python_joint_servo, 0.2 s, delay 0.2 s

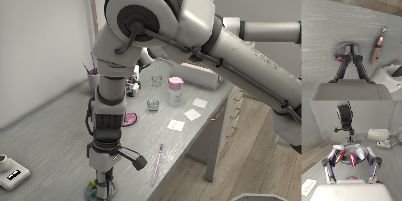R joints 93 -19 35 88 -95 58, 608 162 143, -41 91 0, 91 41 0, 75. L joints 135 27 116 -72 -34 53, 469 424 25, -2 25 -97, -10 96 25, 4. Torso joints 537. Camera 126 733 610, 45 -69 -56, -84 -54 0
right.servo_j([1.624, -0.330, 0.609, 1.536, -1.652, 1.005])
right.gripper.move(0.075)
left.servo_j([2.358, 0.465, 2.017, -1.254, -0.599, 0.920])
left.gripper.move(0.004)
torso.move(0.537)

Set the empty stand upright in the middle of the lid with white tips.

right.servo_j([1.628, -0.333, 0.616, 1.537, -1.650, 1.001])
right.gripper.move(0.066)
left.servo_j([2.329, 0.316, 2.039, -1.324, -0.664, 1.095])
left.gripper.move(0.000)
